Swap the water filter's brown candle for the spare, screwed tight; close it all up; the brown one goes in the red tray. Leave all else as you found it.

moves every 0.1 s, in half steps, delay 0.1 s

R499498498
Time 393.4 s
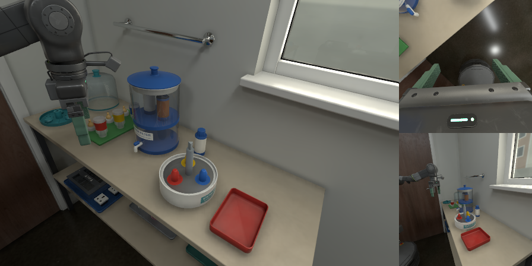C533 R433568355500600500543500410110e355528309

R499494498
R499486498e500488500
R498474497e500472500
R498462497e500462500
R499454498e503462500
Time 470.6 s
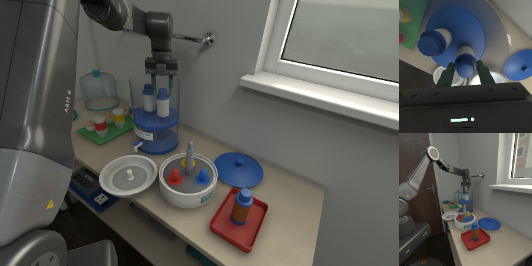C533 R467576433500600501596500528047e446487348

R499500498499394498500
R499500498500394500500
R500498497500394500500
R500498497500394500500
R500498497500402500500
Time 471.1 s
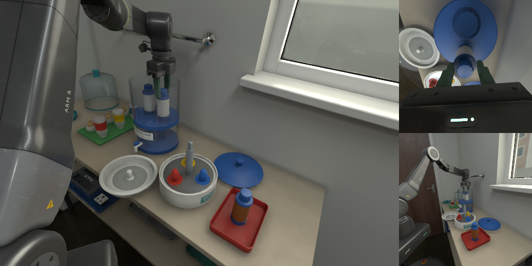C533 R467577433500600500528500596047e446487348

R500498497500414500500
R500498497502438499500
R499498498502472499500
R499498498500494500500
hold
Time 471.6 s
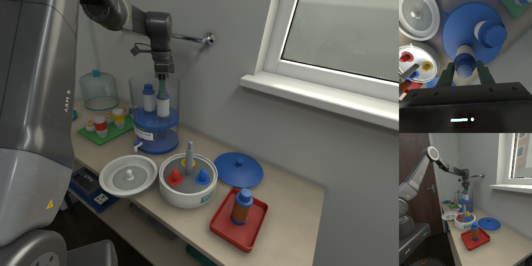C533 R467576433500600500483500598047e446487348

hold
R500498497500500500460
R500498497500500500460
R500498497500500500460
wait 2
R498498501503500500469
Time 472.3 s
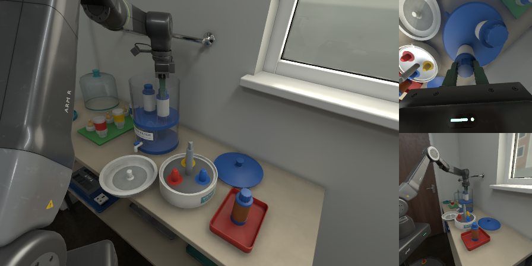C533 R467576433500600500483500598031e446487348

R498498501
hold
R500498500502520499500
R499498498500556500500
R499500498501584502500
R499500498503600500500
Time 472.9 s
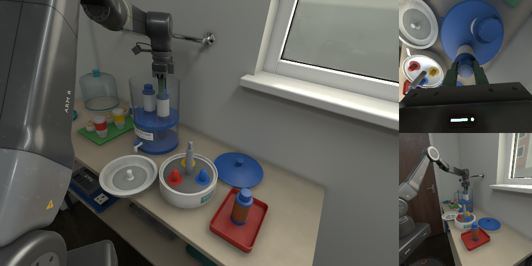C533 R467577433500600500519500598031e446487348

R499500498502606499500
R499500498502606499500
R499500498502606499500
R500500500502606499500
R500500500502606499500
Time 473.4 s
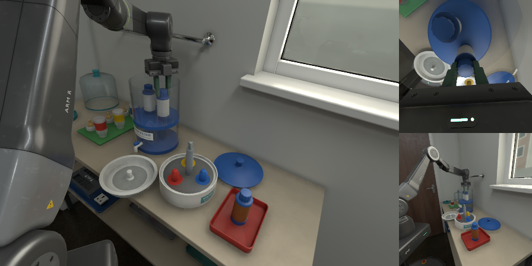C533 R467577433500600500593500538031e446487348

R500500500502606499500
R500500500502606499500
R500500500502606499500
R502500499502608499500
R502500499502608499500
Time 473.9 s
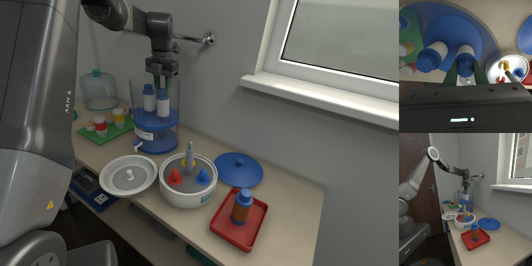C533 R467577433499600500582500442031e446487348

R502500499502606499500
R502500499502606499500
R500500497502606499500
R500500497500606500500
R500500497500600500500
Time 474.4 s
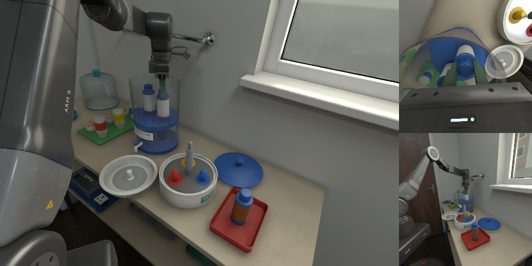C533 R467577433500600500496500400031e446487348

R500500497500586500500
R500500497500560500500
R500498497500528500500
R500498497500508500500
hold
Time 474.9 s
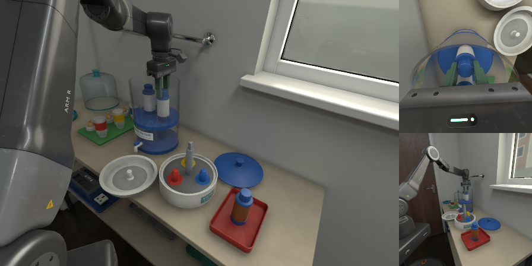C533 R467577433500600500452500412031e446487348

hold
R500498497500500500516
hold
hold
hold
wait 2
